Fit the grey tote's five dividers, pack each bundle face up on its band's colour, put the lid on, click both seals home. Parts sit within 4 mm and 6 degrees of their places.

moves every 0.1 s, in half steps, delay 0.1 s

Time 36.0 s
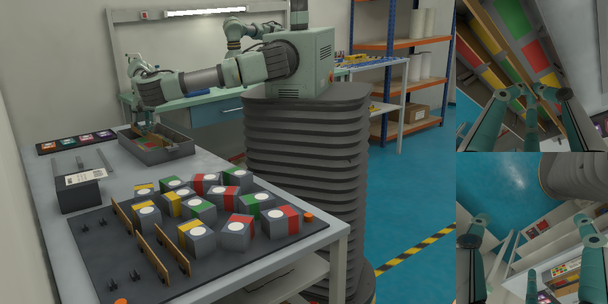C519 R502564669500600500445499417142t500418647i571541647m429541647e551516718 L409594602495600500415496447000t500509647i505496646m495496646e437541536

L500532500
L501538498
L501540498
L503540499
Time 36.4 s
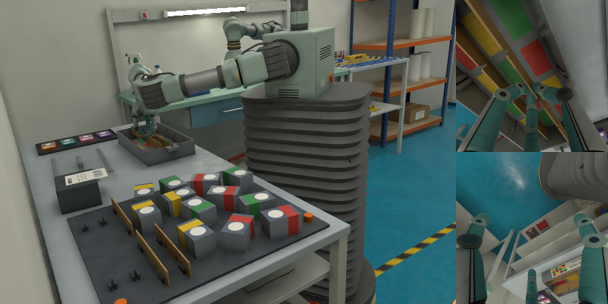C519 R501564669500600500445499417142t500418647i571541647m429541647e551516718 L409599602496600499415496447000t500509647i505496646m495496646e438544537

L503534499
L503524499
hold
hold
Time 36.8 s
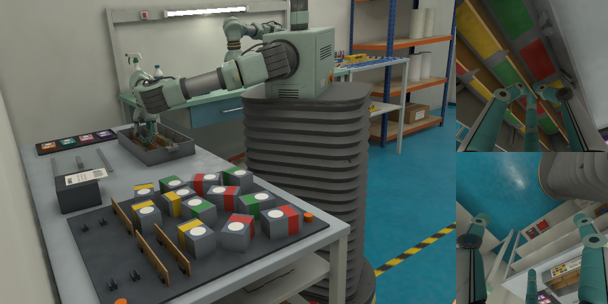C519 R501564669500600500445499417142t500418647i571541647m429541647e551516718 L409605602496600499415496447000t500509647i505496646m495496646e439547537

L501500498
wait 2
Lt500490495i489507493m512507493
Lt500501500i499500500m501500500
Lt500501500i501499500m499499500
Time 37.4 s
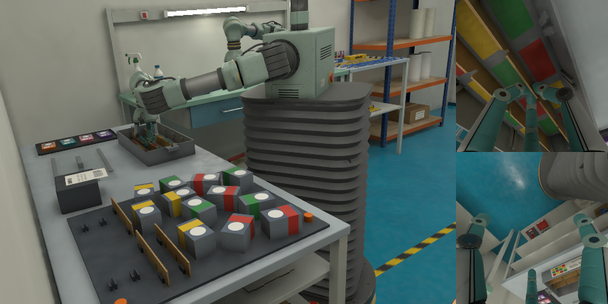C519 R502564669500600500445499417142t500418647i571541647m429541647e551516718 L409605602495600499415496447000t500510647i506495646m494495646e439548537

Lt500502500i502499500m498499500
Lt500503499i503499499m497499499
Lt500504499i504498499m495498499
Li505498500m495498500
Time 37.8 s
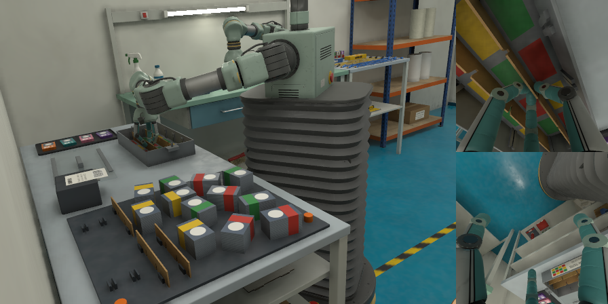C519 R501564669500600500445499417142t500418647i571541647m429541647e551516718 L409605602495600499415496447007t500513647i508494646m492494646e439548537

L503496499i504499501
L503486499
L503468499m499500500
L504448486
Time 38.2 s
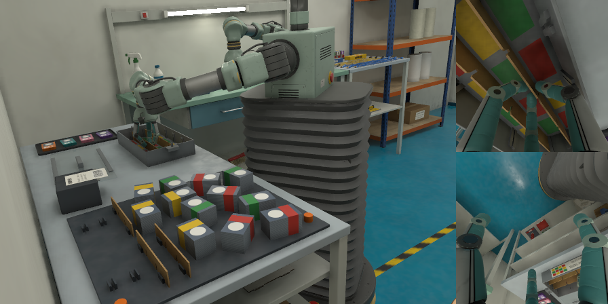C519 R501564669500600500445499417142t500418647i571541647m429541647e551516718 L409605602495600499415496447014t500515646i513492647m488492646e439548537

L510430465
L517428431i501500500m499500500
L526438397501500498500
L531458371i501499500
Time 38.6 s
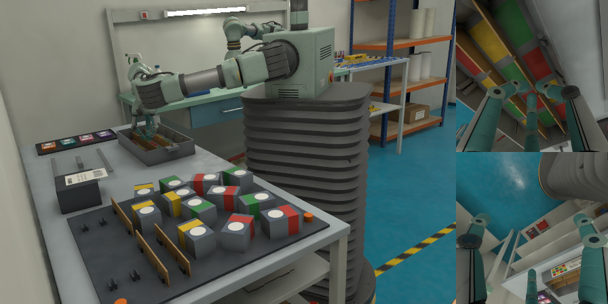C519 R501564669500600500445499417142t500418647i571541647m429541647e551516718 L410595597495600499415496447015t500515646i513493647m487492646e438543533

L535476358
L536488351t500501500i501499500m499500500
L537494349
L538496352
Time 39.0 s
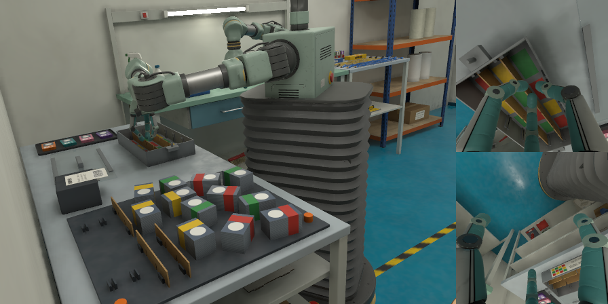C519 R501564669500600500445499417142t500418647i571541647m429541647e551516718 L415592576496600500415496447016t500516646i514492647m486492646e440540513

L538498352499500497500
L538498352t500501500i501500500m499499500
L537498349
L539496350
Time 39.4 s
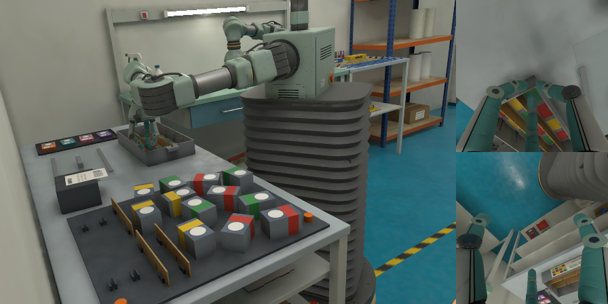C519 R501564669500600500445499417142t500418647i571541647m429541647e551516718 L419592553497600500415497447018t500517646i515491647m486492646e449539491

L538496352
L538496352t500501500i501499500m499499500
L538498352
L538498352499500497500
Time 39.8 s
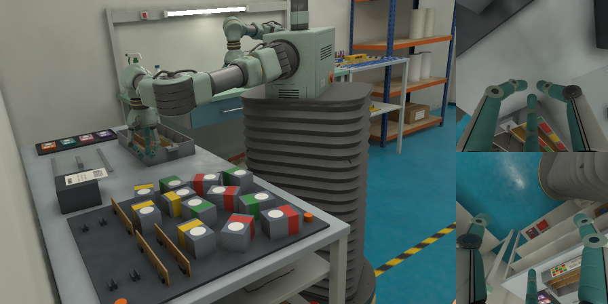C519 R501564669500600500445500417142t500418647i571541647m429541647e551516718 L424592530497600500415497447020t500518646i515491647m485491646e462535473

L538496352
L538496352t500501500i501500500m499500500
L538496352
L538496352
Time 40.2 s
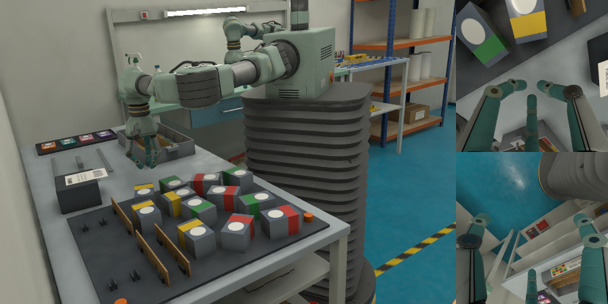C519 R501564669500600500445500417142t500418647i571541647m429541647e551516718 L429592507498600500415498447021t500518646i516491647m484491646e479529459

L538496352
L538496352501500498500t500501500i501499500m499499500
L538496352
L538496352
